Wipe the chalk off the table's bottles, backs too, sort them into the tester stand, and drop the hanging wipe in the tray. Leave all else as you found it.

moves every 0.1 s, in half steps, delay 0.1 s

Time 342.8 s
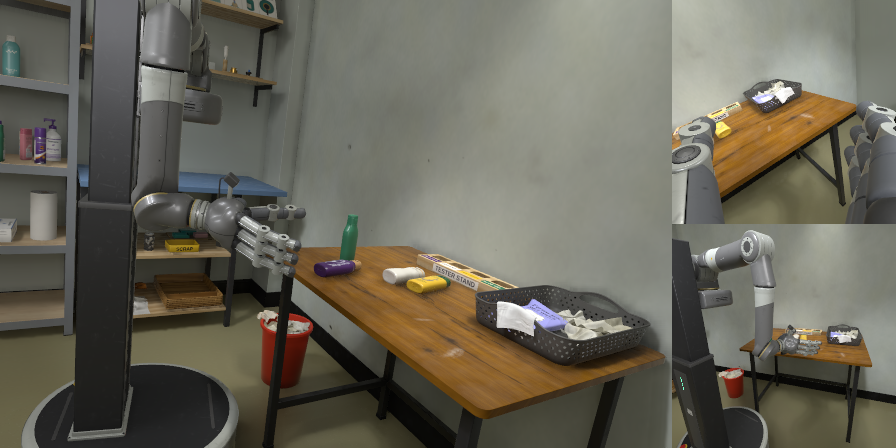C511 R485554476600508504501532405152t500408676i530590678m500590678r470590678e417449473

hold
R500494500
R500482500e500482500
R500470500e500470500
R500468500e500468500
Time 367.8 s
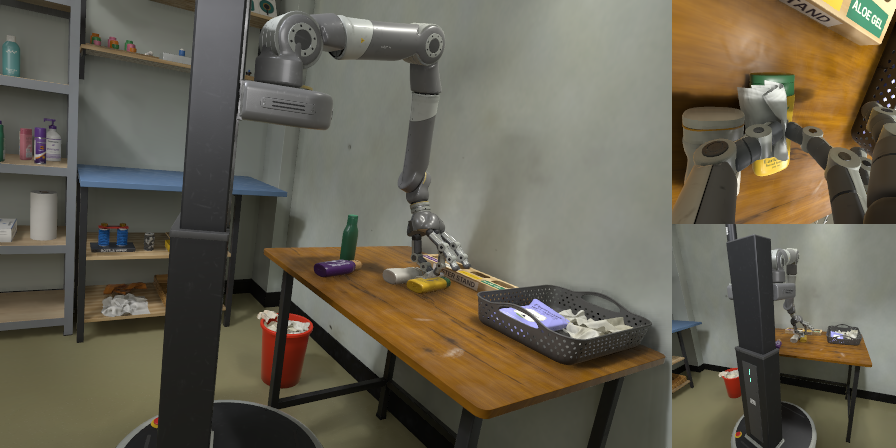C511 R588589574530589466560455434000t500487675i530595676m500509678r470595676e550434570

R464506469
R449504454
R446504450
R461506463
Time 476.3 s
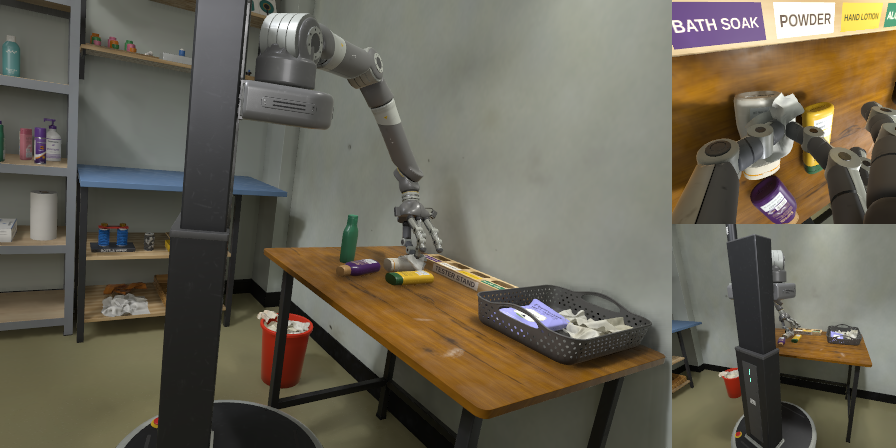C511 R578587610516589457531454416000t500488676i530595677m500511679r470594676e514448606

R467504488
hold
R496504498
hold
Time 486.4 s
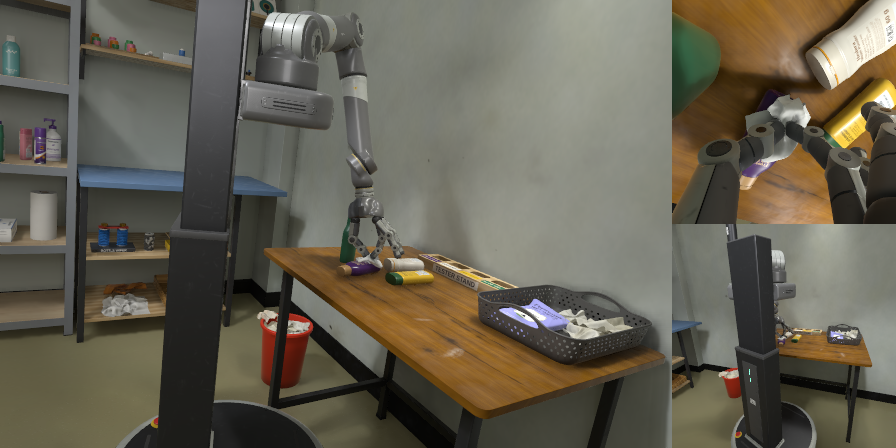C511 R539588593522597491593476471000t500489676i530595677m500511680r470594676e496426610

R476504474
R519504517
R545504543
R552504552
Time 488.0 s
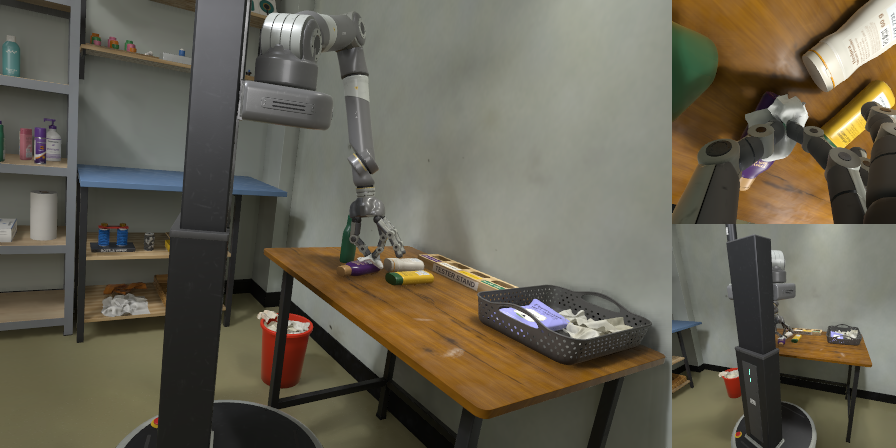C511 R541587595523597490592476471000t500489676i530595677m500511680r470594676e499425609

R505510482t500510496m500482492e502512504
R484508469r500499500e481512511
R463502457e463512515
R454502450t500512495i500501499m500478490r500501500e448518520
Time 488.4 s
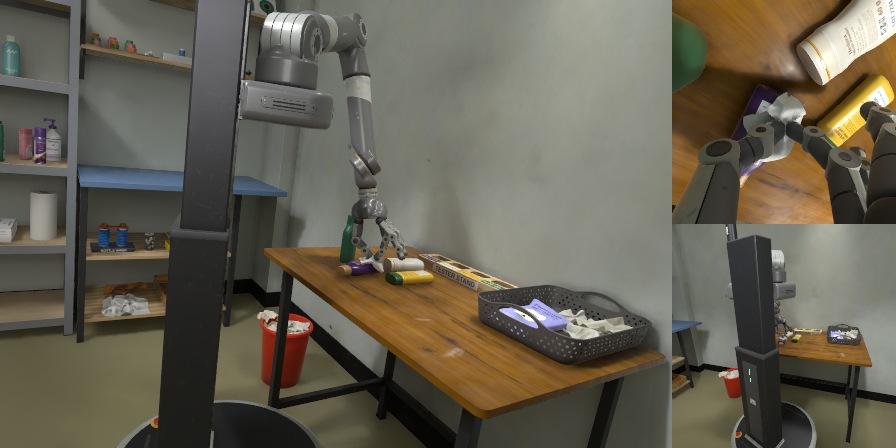C511 R542588591523597491593476471000t500489676i530593677m500512680r470594677e499426609

R478504476t500514494m500476489e473510512
R517504517t500516493m500473487e516500495
R543504543t500518492m500470485e541494485
R550504550t500519491m500468483e552494480
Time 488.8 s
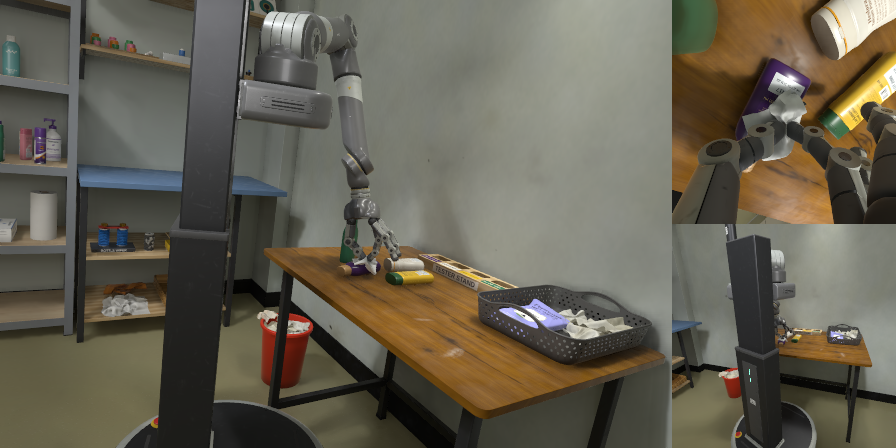C511 R536588586523597491592475471000t500489676i530594676m500512680r470595677e495427611

R524504526t500520490m500466482e527498490
R485502485e481506509
R455502457e452512521
R450502448500500500500e446516522
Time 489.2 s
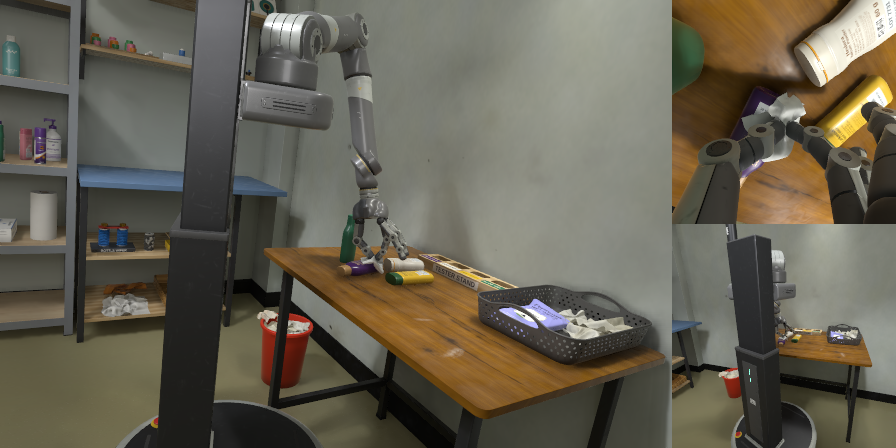C511 R543588592523597491592476471000t500489676i530594676m500512680r470595677e500426609

R476502474
R517504517
R543504543
R550504550
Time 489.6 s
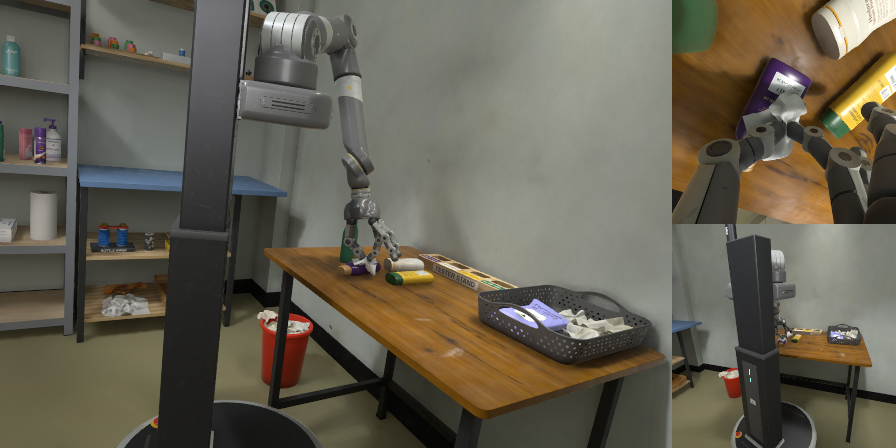C511 R538588587523597491592476471000t500489676i530594676m500512680r470595677e495427611

R524504526
R485502485
R459502459
R455502455
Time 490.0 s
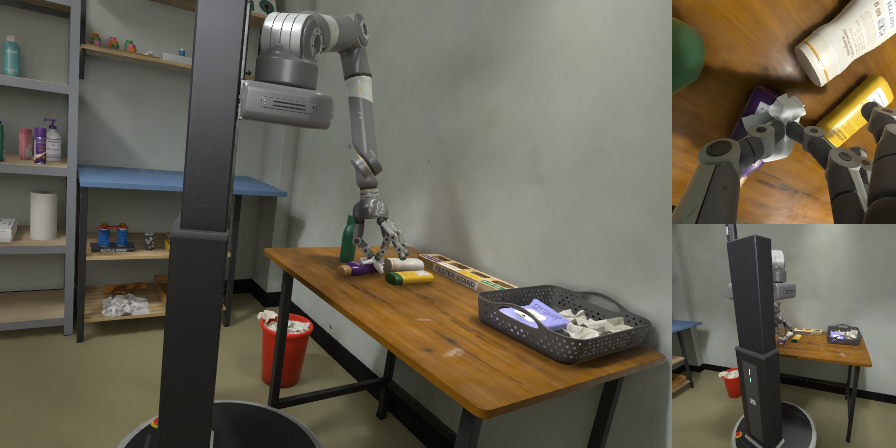C511 R542588591522597491593476471000t500489676i530594676m500512680r470595677e500426609

R468502468
hold
hold
hold
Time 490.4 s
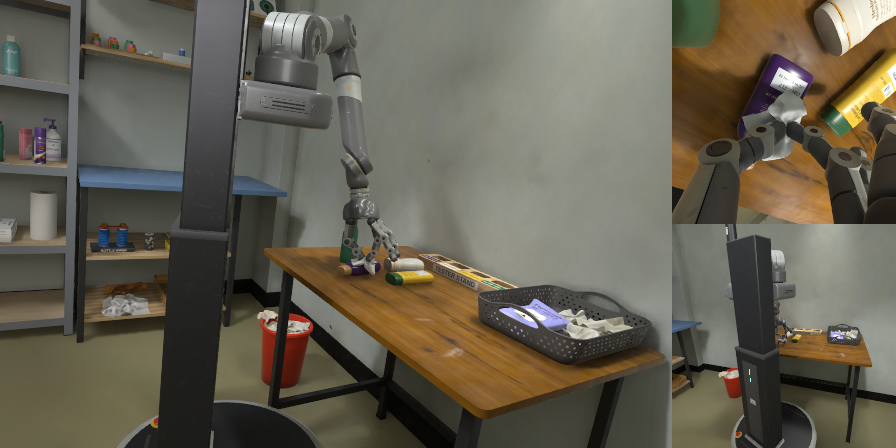C511 R535588585523597491592476471000t500489676i530594676m500512680r470595677e493427611

R500502498
R502490494500504500500
R507476486502510500500
R520462473504520498500t500518491m500469484r500499500
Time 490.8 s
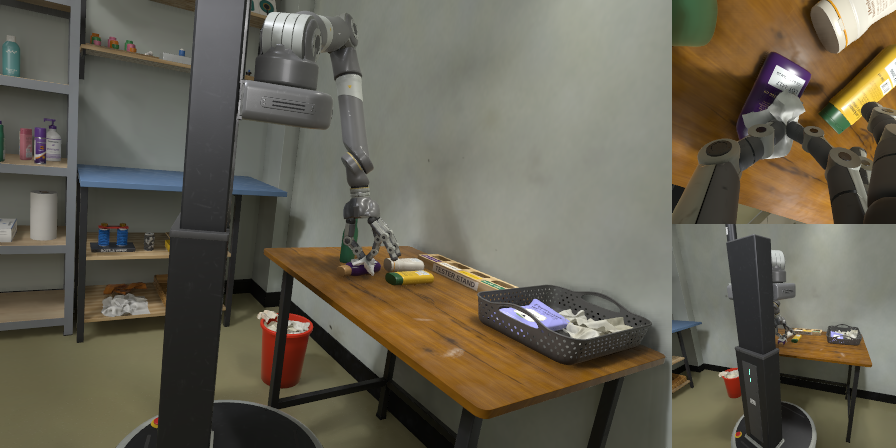C511 R536587584522597490592476470000t500489676i530594676m500512680r470595677e494426611

R531452456506532496500t500512495i500499501m500478490e534456472
R545452437512544495500t500510496m500481492
R554460420514554495500
R563476406516560495500t500512495m500478490
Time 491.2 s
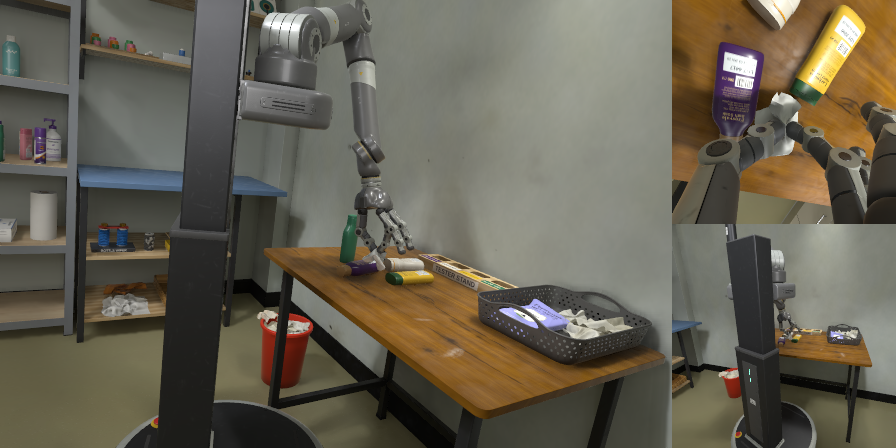C511 R542577575523597491582476447000t500489676i530594676m500512680r470593677e502417605

R567490403516562497500t500514493i500501500m500476488r500501500e614488424
R563504406516558497500t500516493m500473487e610502420
R561516412516552497500t500518491m500469484e609510412
R556526416516548497500t500520490m500467482e606520401
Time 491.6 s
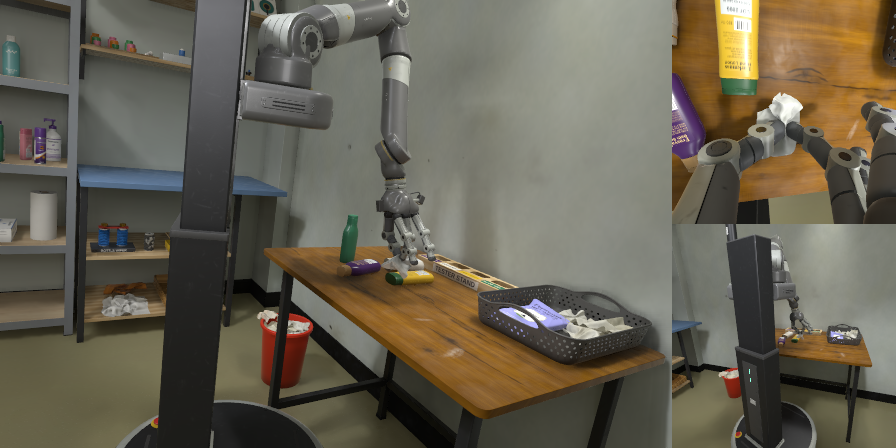C511 R558575552522597493544484412000t500489676i530595677m500512680r470595677e527414588

R556534420518544499500t500518491i500499500m500469484e598526393
R552544424516538499500t500520490m500466482e588536392
R545552433512530499500e574544399
R534552446510522501500e554548422
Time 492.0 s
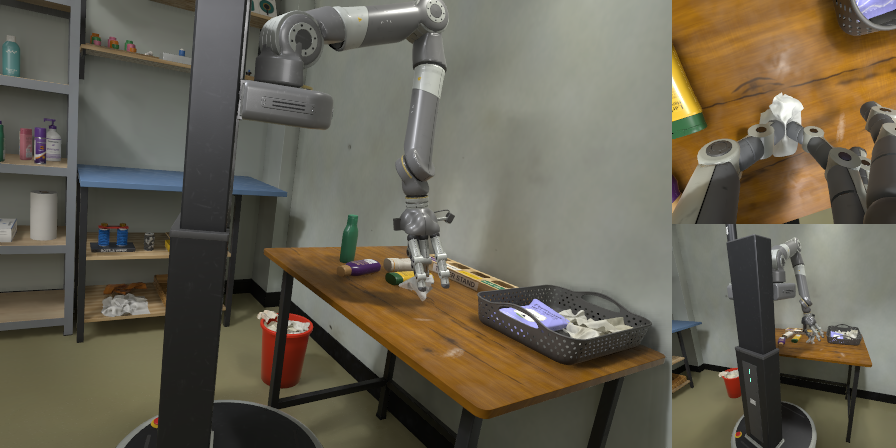C511 R570584534521598498513495401000t500489676i530594677m500511680r470595677e548420565

R523548466506510500500e536546450
R513536481502504498500e520536475
R507524492e511524489
R502512496500500500500t500518491m500469484e504514498
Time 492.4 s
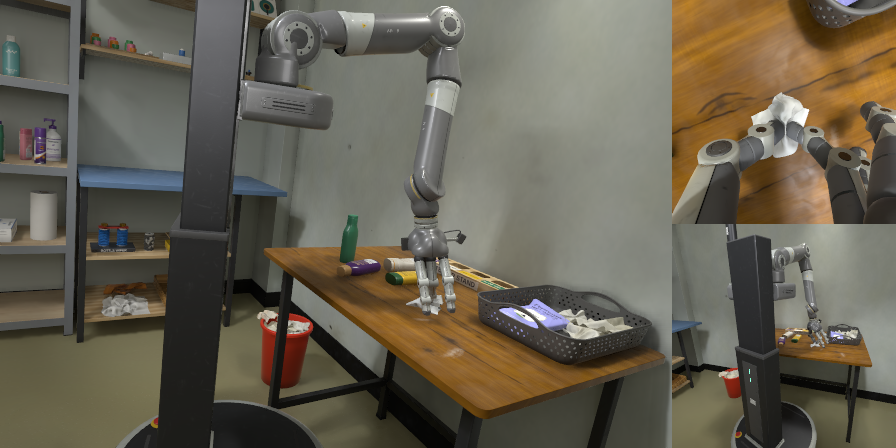C511 R574593527521598501505500400000t500489676i530594677m500511680r470595677e557429552

Rt500512495i500499500m500478490r500499500
Rt500510496m500481492
Ri500501500
hold
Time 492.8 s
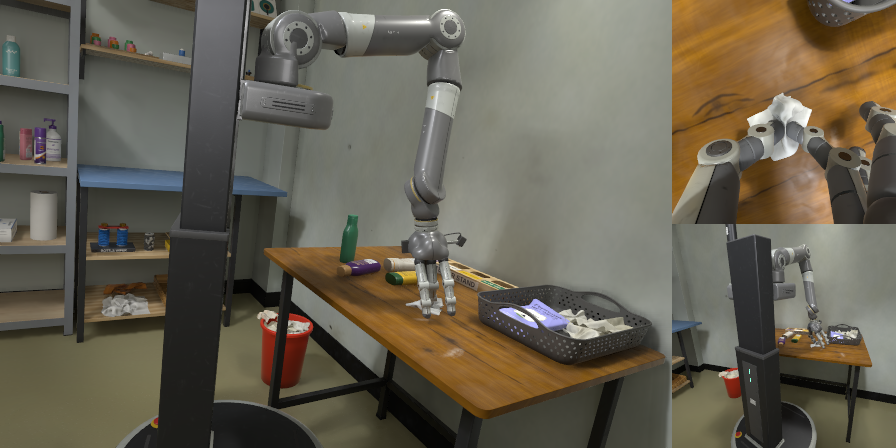C511 R575594527521598501506500400000t500489676i530593677m500512680r470593677e558431552

Rt500506497i500504498m500487494r500504498
Rt500486500i500514492m500508498r500515492
Rt500467501i500524486m500531499r500522488
Rt500460500i500521487m500538499r500518489
Ri500516489m500533500r500516489
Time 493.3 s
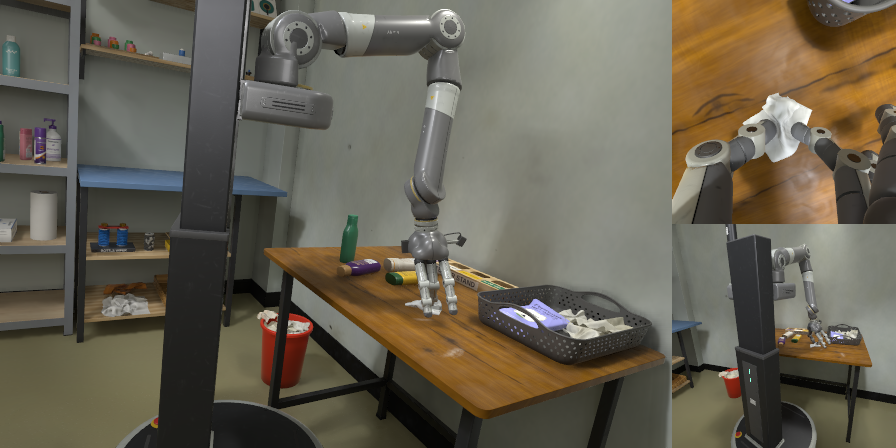C511 R575594527521598501506499400031t500472677i530612667m500526679r470611668e558431552

Rt500481498i500507494r500507494
Rt500491499i500505496r500507494
Ri500505496r500505496
Ri500504496r500505496
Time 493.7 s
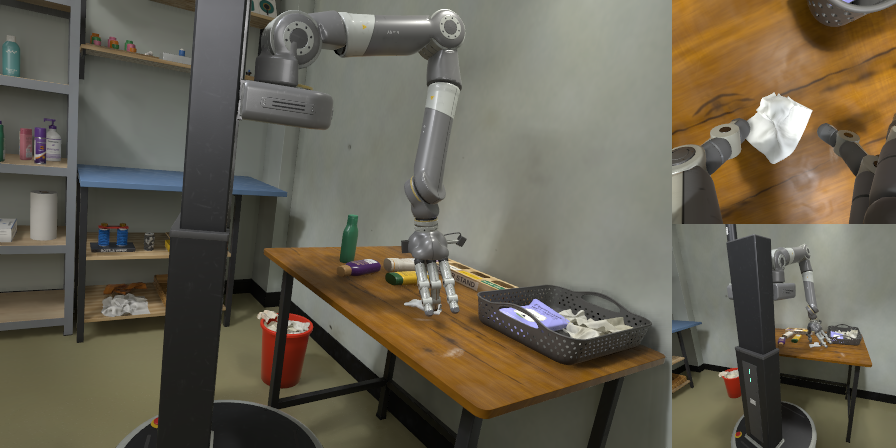C511 R575594527521598501506499400080t500448676i530621660m500551678r470618663e558431552

Rr500505496
R500498500i500504497r500505496
R500496500i500503497
R500496500i500504497
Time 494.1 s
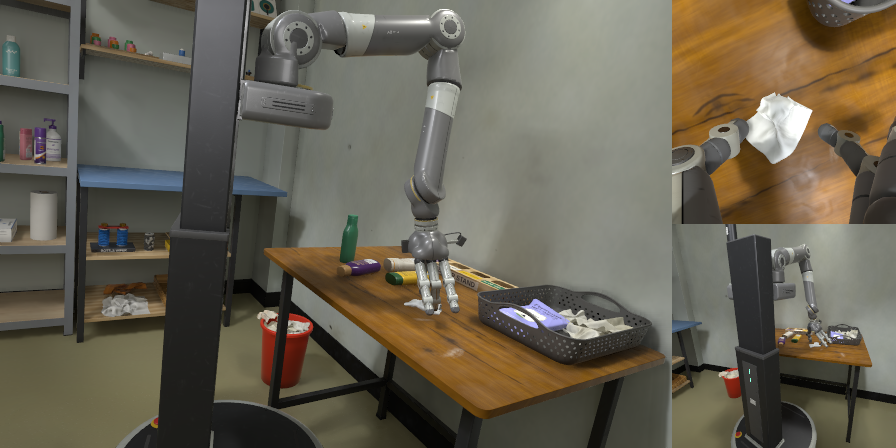C511 R575594527521598501506499400081t500447676i530621660m500551678r470623659e558431552

R500494500
R500492500
R500488500
R498478502500496500500
